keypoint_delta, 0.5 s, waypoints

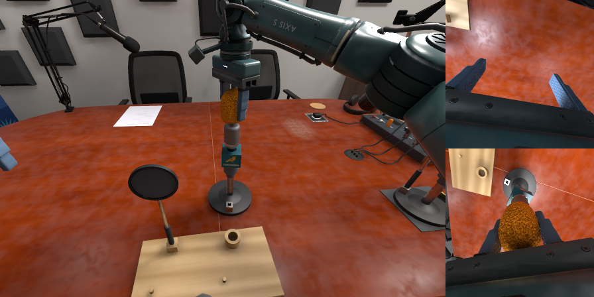R 25 200 437, 0 100 0, -58 0 82, 53. L -431 210 247, 0 100 0, -100 0 -9, 110. Base. Camera 524, 0 58 81, 100 0 0

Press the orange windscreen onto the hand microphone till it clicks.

R500509500497501504502501496 L500500500 B500500500
